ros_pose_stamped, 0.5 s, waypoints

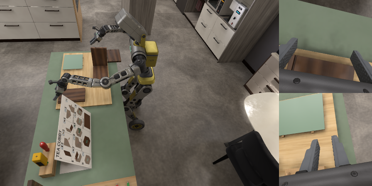R 480 -277 1014, 73 13 -67, 17 -99 0, 24. L 721 307 927, 57 5 -82, 8 -100 0, 100. Base. Camera 247 1193 2019, -15 -62 -77, -99 10 11
right_pose: {position: {x: 0.4796, y: -0.2766, z: 1.0136}, orientation: {x: -0.909, y: -0.078, z: -0.407, w: 0.036}}
right_gripper: {position: 0.0240}
left_pose: {position: {x: 0.7210, y: 0.3075, z: 0.9268}, orientation: {x: -0.953, y: -0.039, z: -0.301, w: 0.014}}
left_gripper: {position: 0.1003}
base: {forward: 0.0000, left: 0.0000, turn_left: 0.000}

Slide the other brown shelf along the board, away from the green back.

right_pose: {position: {x: 0.4799, y: -0.2766, z: 1.0135}, orientation: {x: -0.909, y: -0.078, z: -0.407, w: 0.036}}
left_pose: {position: {x: 0.7126, y: 0.3042, z: 0.8959}, orientation: {x: -0.952, y: -0.038, z: -0.302, w: 0.014}}
base: {forward: -0.0002, left: 0.0000, turn_left: 0.000}
